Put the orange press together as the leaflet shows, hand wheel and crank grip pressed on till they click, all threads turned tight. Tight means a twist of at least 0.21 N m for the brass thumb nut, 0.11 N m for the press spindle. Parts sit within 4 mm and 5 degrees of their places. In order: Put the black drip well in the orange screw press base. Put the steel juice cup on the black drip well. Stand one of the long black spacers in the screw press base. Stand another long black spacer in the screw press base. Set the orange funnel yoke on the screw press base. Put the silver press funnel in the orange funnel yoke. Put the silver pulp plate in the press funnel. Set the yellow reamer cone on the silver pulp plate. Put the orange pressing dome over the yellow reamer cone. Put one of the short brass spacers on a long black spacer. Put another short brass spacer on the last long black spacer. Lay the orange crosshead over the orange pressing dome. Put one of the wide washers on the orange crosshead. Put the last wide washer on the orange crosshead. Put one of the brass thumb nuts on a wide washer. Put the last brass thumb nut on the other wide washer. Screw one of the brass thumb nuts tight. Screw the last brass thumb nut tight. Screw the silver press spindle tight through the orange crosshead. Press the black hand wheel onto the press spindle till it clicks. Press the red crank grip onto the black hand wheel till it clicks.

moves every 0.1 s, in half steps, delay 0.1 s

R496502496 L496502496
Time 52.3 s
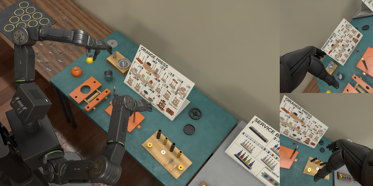C559 R515811414501600500587499549081t513490603i518589604m503590605r489590602l476588586e475770324 L465802491500600501413501451081t513510603i518411604m503410605r489410602l476412586e366771490

L494498499
L491496507500498500500
L482492520502496498500
L469486535504494496500e508498497
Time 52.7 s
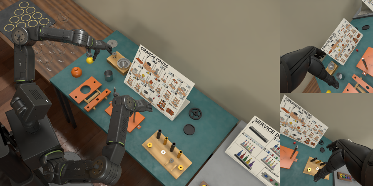C559 R515811414501600500587499549081t513490603i518589604m503590605r489590602l476588586e475770324 L465802492500600501413501451081t513510603i518411604m503410605r489410602l476412586e366771490

L454480552503490494500e492496497
L438474570503488492500e477496494
L423470585503484490500e463500495
L406468598503482488500e451506496
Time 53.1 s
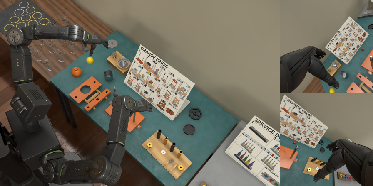C559 R515811414501600500587499549081t513490603i518589604m503590605r489590602l476588586e475770324 L459799500504600503416505446081t513510603i518411604m503410605r489410602l476412586e359771490

L391472606501482486500e444512497
L377478611499482484500e434520498
L367490612496482482500e430532498
L361506608492484481500e428544500
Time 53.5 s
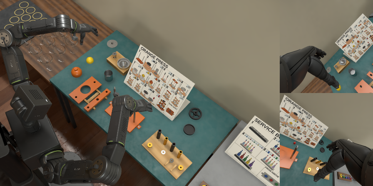C559 R515811414501600500587500549081t513490603i518589604m503590605r489590602l476588586e475770324 L444795516512599503421511439081t513510603i518411604m503410605r489410602l476412586e345775489

L360524602490486479500e430554500
L369544592486492477500e436562501
L388558576486498475500e448566504
L417578559484506475500e465572511
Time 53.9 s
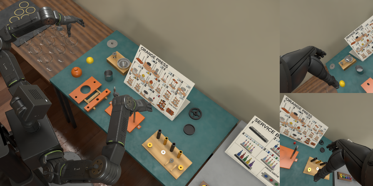C559 R515811414501600500587500549081t513490603i518589604m503590605r489590602l476588586e475770324 L425798532524597498427517434081t513510603i518411604m503410605r489410602l476412586e329786488

L449590540486512475500e486584525
L480588522488520473500e505598538
L510578503492526473500e528604550
L543578486494532478500e549608560
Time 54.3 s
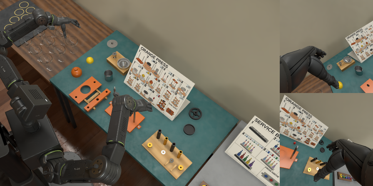C559 R515811414501600500587500549081t513490603i518589604m503590605r489590602l476588586e475770324 L418810540538592489426522437081t513510603i518411604m503410605r489410602l476412586e321799488

L572566470500536482500e572604570
L591546458505540484500e591594573
L600528447511542485500
L601512439515542487500e608560563
